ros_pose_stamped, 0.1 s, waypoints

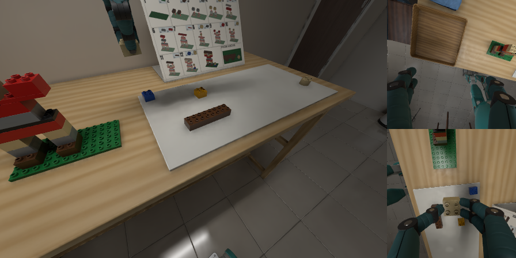R 458 -134 946, -1 0 -100, 97 -25 -1, 25, tips 0 -21 145, 12 21 146, -12 21 146. L 441 400 1124, 0 0 -100, 0 -100 0, 126, tips 0 75 145, 12 -74 147, -12 -74 147. Base. Head -39 46. Camera 169 -51 1000, 54 -44 -72, -63 -78 0
right_pose: {position: {x: 0.4577, y: -0.1342, z: 0.9457}, orientation: {x: -0.789, y: -0.614, z: 0.002, w: 0.003}}
right_gripper: {position: 0.0253}
right_thumb: {thumb_x: 0.0000, thumb_y: -0.0210, thumb_z: 0.1447}
right_index: {index_x: 0.0115, index_y: 0.0215, index_z: 0.1459}
right_middle: {middle_x: -0.0115, middle_y: 0.0213, middle_z: 0.1462}
left_pose: {position: {x: 0.4408, y: 0.4000, z: 1.1245}, orientation: {x: -1.000, y: 0.000, z: -0.002, w: 0.000}}
left_gripper: {position: 0.1261}
left_thumb: {thumb_x: 0.0000, thumb_y: 0.0751, thumb_z: 0.1454}
left_index: {index_x: 0.0115, index_y: -0.0740, index_z: 0.1466}
left_middle: {middle_x: -0.0115, middle_y: -0.0740, middle_z: 0.1466}
base: {forward: 0.0000, left: 0.0000, turn_left: 0.000}
head: {pan: -0.679, tilt: 0.798}

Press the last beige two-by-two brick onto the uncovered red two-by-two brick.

right_pose: {position: {x: 0.4691, y: -0.0406, z: 0.9657}, orientation: {x: -0.789, y: -0.615, z: -0.001, w: -0.005}}
right_gripper: {position: 0.0106}
right_thumb: {thumb_x: 0.0000, thumb_y: 0.0057, thumb_z: 0.1322}
right_index: {index_x: 0.0115, index_y: 0.0018, index_z: 0.1382}
right_middle: {middle_x: -0.0115, middle_y: 0.0005, middle_z: 0.1389}
left_pose: {position: {x: 0.4412, y: 0.4002, z: 1.1249}, orientation: {x: -1.000, y: 0.000, z: -0.009, w: -0.001}}
base: {forward: -0.0002, left: -0.0003, turn_left: 0.000}
head: {pan: -0.677, tilt: 0.798}
